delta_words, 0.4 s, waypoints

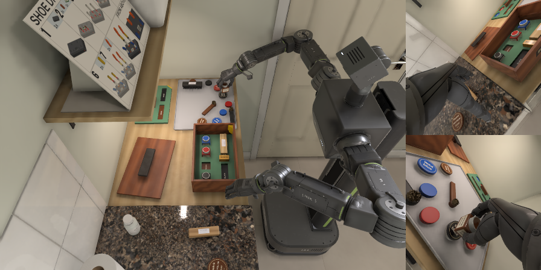R 89 1004 1151, -15 98 15, -96 -11 -26, 35, tips 13 16 104, 20 63 105, 5 63 105, -9 34 51, -17 33 46. L 113 897 448, 0 100 0, 97 0 -26, 81, tips 13 10 103, 18 -89 104, 3 -90 105, -11 -90 102, -24 -88 86. Base. Camera 1088, -2 78 63, 100 3 0

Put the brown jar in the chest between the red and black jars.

R left 30 up 32 near 134 tipaway 1 ccw 21 tipright 1 close 14t501521495i499489498m500489497r500500497l500501497 L right 0 tipaway 0 B500500500
